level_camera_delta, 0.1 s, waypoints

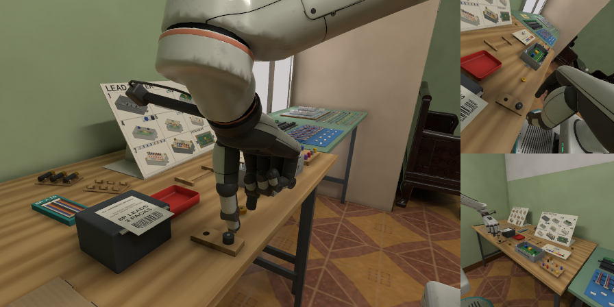R 28 231 405, 1 100 6, 48 -6 88, 29, tips 22 31 177, 22 100 178, 9 62 105, -14 57 94, -30 55 85. Base. Camera 317, 1 31 95, 100 -2 0

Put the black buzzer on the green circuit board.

R500503500501499499487t501512497i502482496m500500497r500500497l500500497 B500500500
